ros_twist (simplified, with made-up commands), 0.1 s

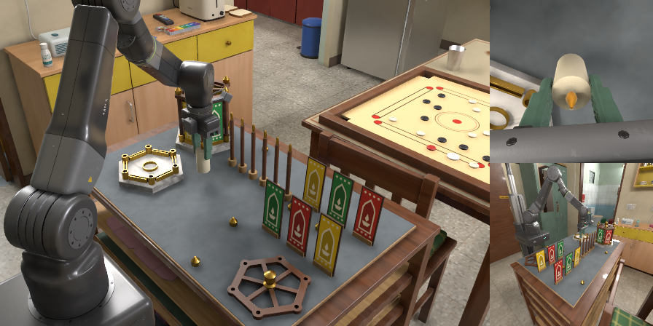R 551 200 112, 0 -1 -100, 0 -100 1, 36. Base. Camera -136 -717 830, 57 61 -55, 74 -68 0

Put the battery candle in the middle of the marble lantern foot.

twist: {linear: {x: -0.127, y: 0.197, z: 0.028}, angular: {x: 0.03, y: 0.00, z: -0.01}}
gripper: {position: 0.027}
cmd_vel: {linear: {x: 0.000, y: 0.000}, angular: {z: 0.00}}
